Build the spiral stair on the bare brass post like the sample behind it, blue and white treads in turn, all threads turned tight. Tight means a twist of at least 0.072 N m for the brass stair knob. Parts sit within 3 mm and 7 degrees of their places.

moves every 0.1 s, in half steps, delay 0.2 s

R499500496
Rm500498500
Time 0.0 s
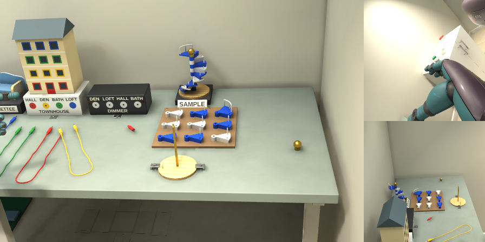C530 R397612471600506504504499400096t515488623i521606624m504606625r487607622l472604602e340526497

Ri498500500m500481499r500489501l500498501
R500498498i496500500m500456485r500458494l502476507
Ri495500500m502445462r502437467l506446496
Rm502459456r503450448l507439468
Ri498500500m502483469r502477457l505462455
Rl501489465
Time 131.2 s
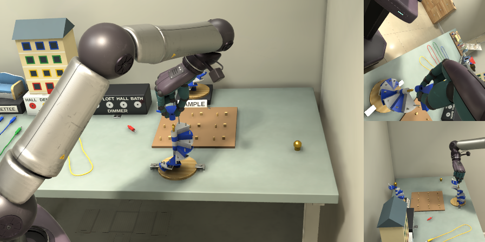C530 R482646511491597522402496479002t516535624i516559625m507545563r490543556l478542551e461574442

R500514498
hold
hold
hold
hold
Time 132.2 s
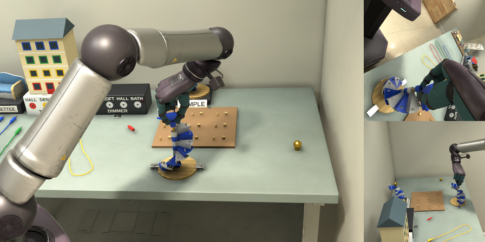C530 R482650511491597522403496477002t516535624i516559625m507545563r490543556l478542551e462575443

R500516498500502500500
R499518496500506500500
R500514498
hold
hold
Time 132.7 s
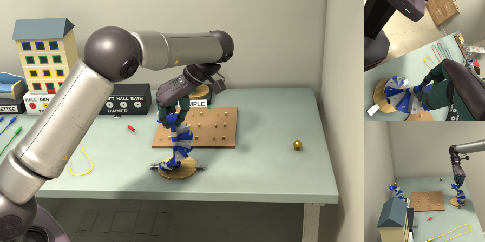C530 R482653511491597522403497476002t515535624i516559625m507545563r490543556l478542551e463576443

R499502496
hold
Rt502508498i501492498
Rt500503499i500497499
Rt500499500i500501500
Rt500497500i500503500
Rt500495500i500505500
Rt500493500i499507500m500498503r500498504l501498502
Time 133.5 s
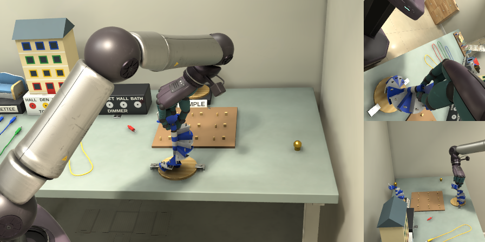C530 R482654511491597522403497477004t515534624i516560625m507545563r490543556l478542551e463576443

Ri499505500m500499503l501497503
Rm500499507r500498507l500499504
Rm500501505r500500504l500499503
Rm500500504r500500503
Rm500500502r500500502l500500502
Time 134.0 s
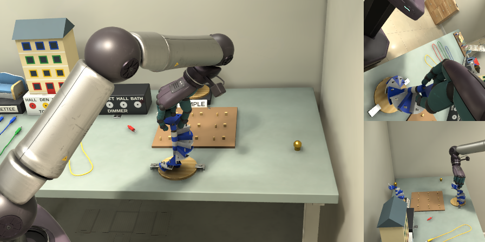C530 R482654511491597522403496477014t515527624i515567625m507543568r490541561l478540555e463576443

Rm499500502r500500502l501500502
Rm499500502r500500502
Rm500500502r500500502l501500502
R500498498m500500503l500500502
R500490498498496499500t501504499i501496499m500500501l500500501
R500484500495494497500t500504500i500496500m500500501l500500501
R498484500m500500501
R498492499496498499500t500502501i500497501
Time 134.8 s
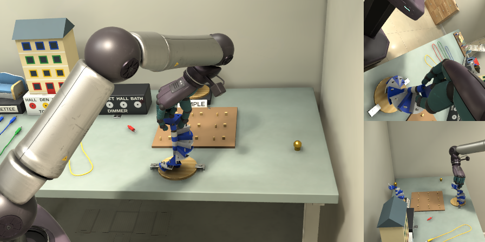C530 R482653511491597521403497476012t515528624i515566625m506543573r490541566l479539559e463576444

R500496498t500503500i500496500
Rt500504500i501495500
Rt500504500i501494500
Rt500504500i500499500
Rt500502500
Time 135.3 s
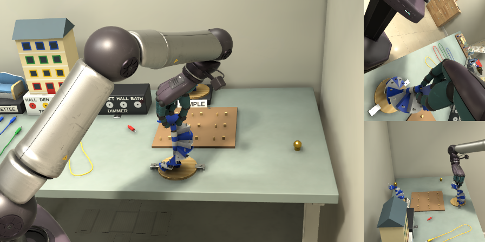C530 R482652511492598519403497474005t515533624i516562626m506543574r490541566l479539560e463576445

Rt500503499i501493498m500500499
Rt500507498i501488497m500500497r500500498l500500498
Rt500510496i502485495r500500497l501500497
Rm500500497
Ri502488496m500500497r500500497l501501497
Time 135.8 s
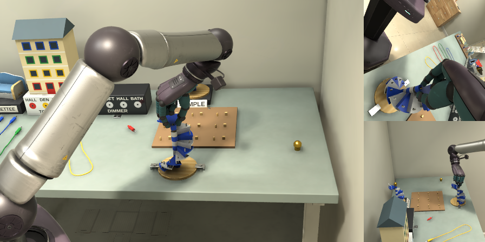C530 R482652511492598519403497474002t515535624i515560626m506543573r490541565l479539559e463576445

Rm500500497r500500497
Rm500500497l500500498
Rm500500497r500500497l500500498
hold
Ri502488496m500500497r500501497l500501498
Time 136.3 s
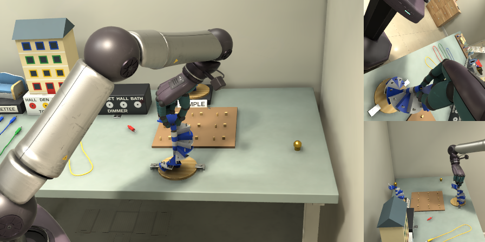C530 R482652511492598519403497474002t515535624i516559626m507544567r490541560l479540554e463577445

R500498498
R500490498m500500497r500501498l500501498
R500482498
R500482498
Rt500506498i501491497m500501499r499501499l500501499
Rt500503499i501494498m500501500r499501500l500501500
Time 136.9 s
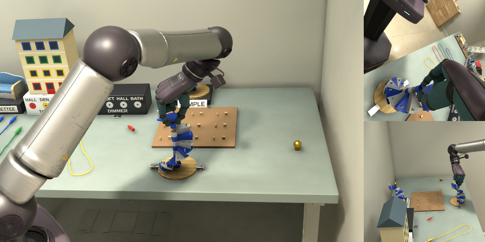C530 R482650511492598519403497474002t515535624i516559626m507544564r490542557l478541551e462576444

Rm500500502r500500501l500500502
Rr500500502
Rm500500502l501499502
R500502498502504500500
R500504498502508500500
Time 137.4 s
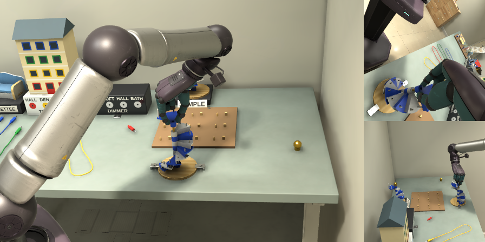C530 R482650511492598519403497474003t515534624i516559626m507544565r490542558l478541553e462576444

R500508498500508500500
R500512498500504500500
R500518498500500500500e500506510
R501520498500496500500m500500501r500499501
R500514498
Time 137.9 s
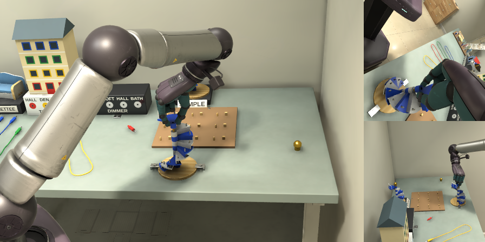C530 R482652511492598519403497478003t515534624i516559625m507544566r490542558l479541553e462576444

hold
hold
hold
Rt500503500i501496499
Rt500501500i500499500
Rt500499500i500501500
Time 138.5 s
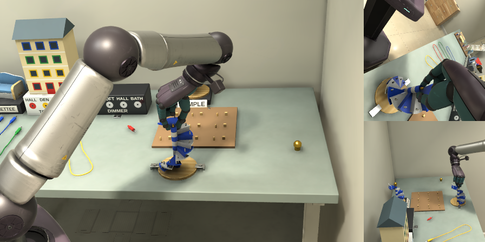C530 R482654511492598519403497476003t515534624i516559626m507544567r490541559l479541553e462577445

Rt500497500i499503500
hold
hold
Rt500500499i500502500m500500501r500500501l500500501
Rt500499500m500500502r500500502
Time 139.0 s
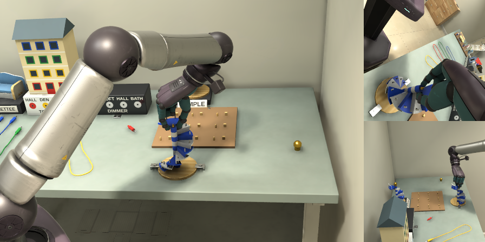C530 R482654511492598519403497476008t515531624i515562626m507545567r490541559l479541553e462577445

R499496496t500495501i500506500m499501503r500500503l500499502
R499480496t500492501i500508500m500500502r500501503
R500462498498500499500t500493500m500500502r500500503l500500502
R498444500488500495500m500500502l500500502
R497438503477500489500m500500502r500500502
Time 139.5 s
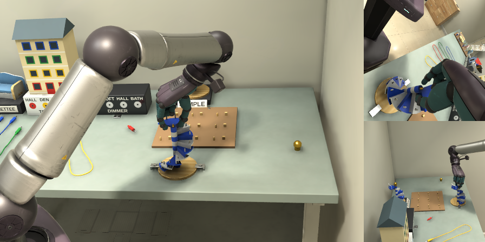C530 R482651511492598519403497476018t515524625i515570626m507545570r490542563l478540556e462576445

R497442505470500487500t500499500m500500502r500500502l500500502
R497454505472500488500r500499501
R497472503482500492500m500500502r500499501
R498486499491500496500
Rm500499501l501499501
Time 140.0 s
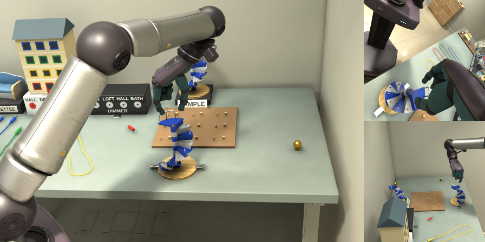C530 R482641512500600502403500477021t515522624i515571626m507545573r490541565l478540558e458576451

Rm500499501
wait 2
Rt500496501i500505501m499500504
Rt500486502i502516502m499504522
Rt500475501i505527500m498526543
Rt500472498i506524498m499551544
Rt500479497i506518497m498552527
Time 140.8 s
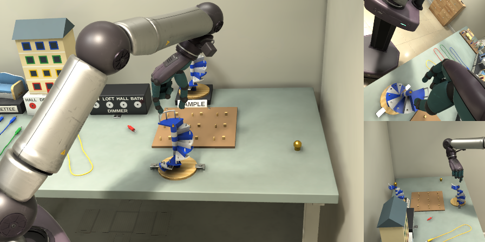C530 R482640512500600500403500477035t515513626i516583628m506544589r490540566l479539559e458576451

Rm503538507
Rm502518500
hold
hold
R518498500500516500500t500512501i500490501m500493500
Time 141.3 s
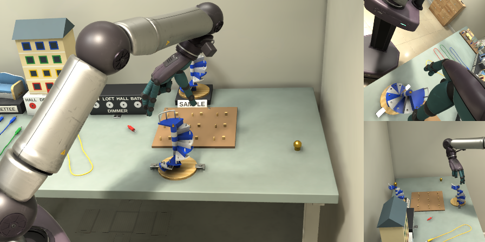C530 R482640512500600500403500477096t515488623i523606624m506605625r490540566l479539559e458576451

R540498503500534500500t500517502i500485501m500488500
R565500505500554500500t500515501i500486501m500488500
R578500508500566500500t500512500i501489500m500488500
R586500508500576500500t500512500i500489500m500488500
R589498510500578500500t500513500i500490500m500488500
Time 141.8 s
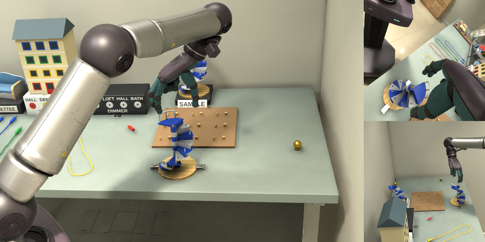C530 R489640513500600500400500498073t515504625i523590626m506594625r490540566l479539559e462579450

R591500509502578500500t500512500i500489500m500488500
R589502510502578500500t500509500i500490500m500488500
R588508508502578500500t500502500i500494500m500495500
R586514508502578500500t500502500i500496500m500495500
R584522509500578498500t501503499i500497499m500498499
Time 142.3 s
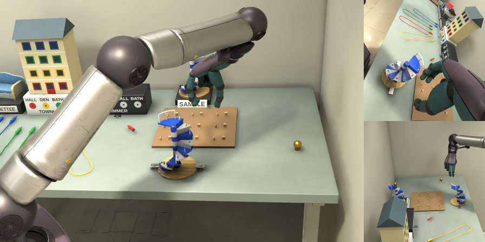C530 R509640515500600500415500553038t515521625i524573626m506575626r490540566l479539559e468583447

R582528509500578498500t500502500i500499500m500498500
R580532509500578498500
R580536509501578498500
R580536509501578498500
R580538507501578498500
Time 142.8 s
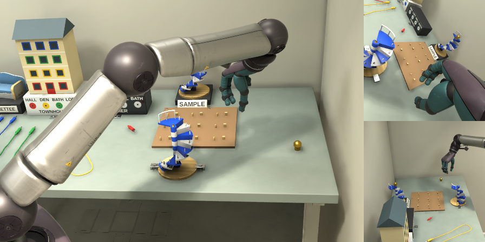C530 R527646518499600499459500591034t515523625i524571626m506572625r490540566l479539559e470584445

R578538508500578498500
R578538510500578498500
R578538510500578498500e493514539
R578538510501578498500e493520547
R578538510501578498500
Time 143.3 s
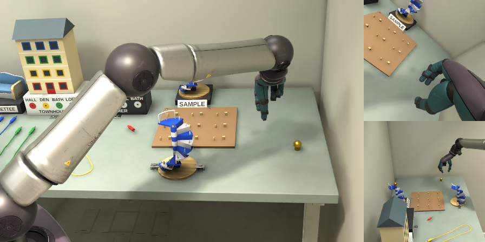C530 R545654520499600499517501599034t515523625i524571626m506572625r490540566l479539559e470586448

R578540510500578498500
R575552511500574498500
R566564509500566498500
R543572506500544498500
R521566503
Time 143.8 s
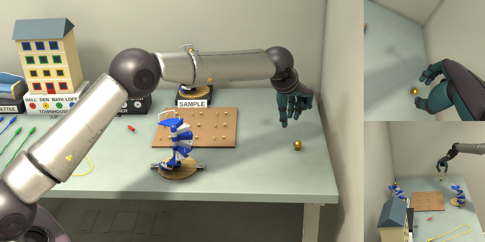C530 R562664522499600500568500573034t515523625i524571626m506572625r490540566l479539559e470596460

R504544501
hold
R497506497500500498500
hold
hold
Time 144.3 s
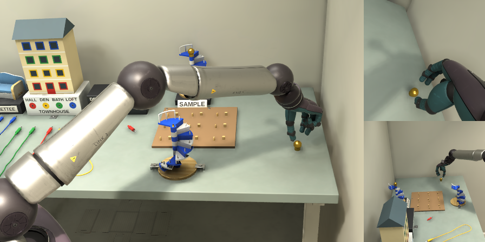C530 R567674523500600500578500563034t515523625i524571626m506572625r490540566l479539559e471601463

R498498499
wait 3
R498498499
hold
hold
R500516498
R500532498t500504500i500496500m500495500
R500544498t500505499i500497499m500498499
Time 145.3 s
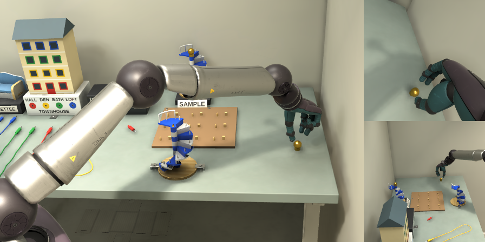C530 R566675523500600500578500562034t515523625i524571626m506572625r490540566l479539559e471601464

R500538498t500503500i500497500m500497500
R500522498500500500500t500505499i500497499m500498499
Rt500499500i500501500m500501500
Rt500499500i501500500m500499500
Rt500503501i500497501m500496501
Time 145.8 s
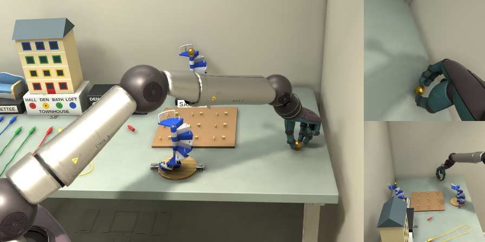C530 R567682523500600500578500563024t515528624i524567625m506568625r490540566l479539559e472604464

Rt500504500i500496500m500496500
Rt500505500i500495500m500495500
Rt500505500i500494500m500495500
Rt500499500m500495500
Rt500499500i499500500m500495500
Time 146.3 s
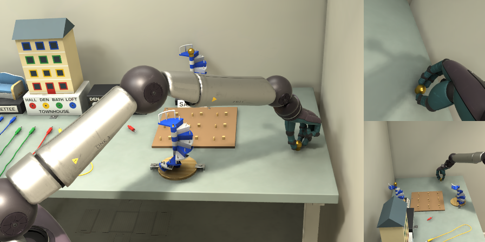C530 R567682523500600500578500563018t515530625i524563626m506563625r490540566l479539559e472604464

Rt501506498i499497499m500499499
Rt501513496i499495498m500498498r500500498l500500498
Rt501514496i499494498r500500497
Rt501512497m500496498l501500497
Ri499493498r500500497
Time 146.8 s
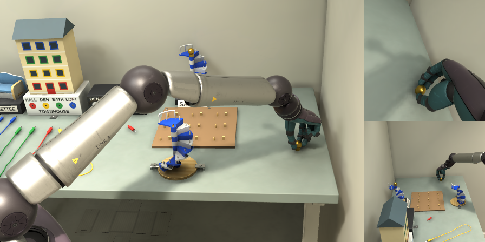C530 R567682523500600500578500563015t515532624i524562626m506561625r490540565l479539558e472604464

Rr500500497l501501497
Rr500500497
Rr500500497l500500498
R500494498r500500497l500500498
R498472499l500500498
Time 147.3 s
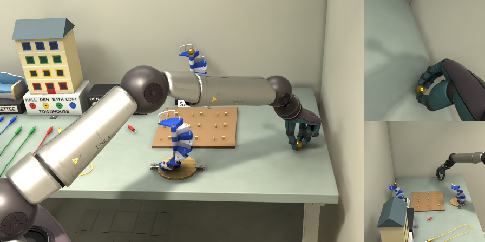C530 R567682523500600500578500563014t515532624i524562626m506561625r490540560l479540554e472604464

R493446498500496500500r500501498l500501498
R474424494500478500500
R450420489500456500500
R433426487500438500500t501512497i499492498m500495498r499501499l500501499
R423436488500428500500t502513496m500494498
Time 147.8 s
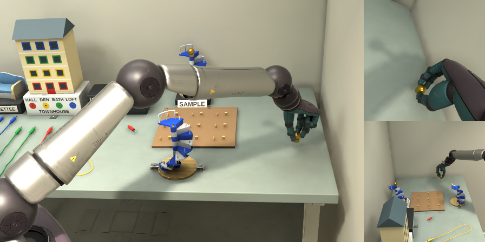C530 R563672522500600500571500571014t515532624i524562626m506561625r491541557l479541552e470597460

R419446487500424502500t502515496i498491497r499501499
R417448487500424502500r500502499
R417448487500424502500
R417448487500424500500
R417448487500424502500e497484478
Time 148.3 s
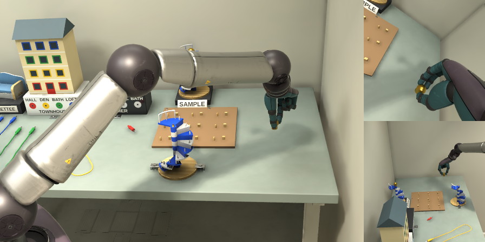C530 R546659520500600499524500597014t515532624i524562626m506561625r490543556l478542551e470586447

R416448485500424502500e497488486
R417448487500424502500
R417450487500424502500
R417452487500424502500
R416452485500424502500
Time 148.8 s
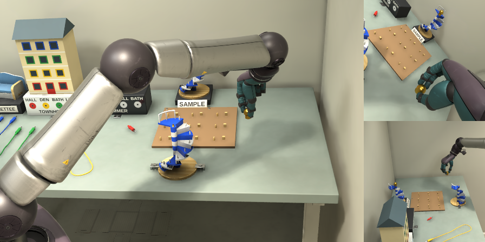C530 R528649517501600500468500595014t515533624i524562626m506561625r490543556l478541551e469582443

R414458486498424500500
R412466484498424500500
R410476485499426502500
R408486485499426502500
R406492486499424502500
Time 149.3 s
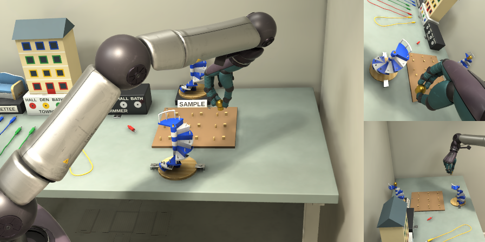C530 R510640515501600500422501563014t515533624i524562626m506561625r490543556l478541551e466580444

R404498486498424500500
R406500484498426500500
R408502485500430502500
R423500486500440502500
R440500490500454502500
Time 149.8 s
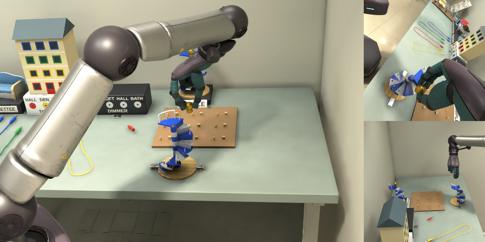C530 R490640512501600500401501512014t515533624i524562626m506561625r490543556l478541551e461575446

R465500492498472500500
hold
hold
hold
hold
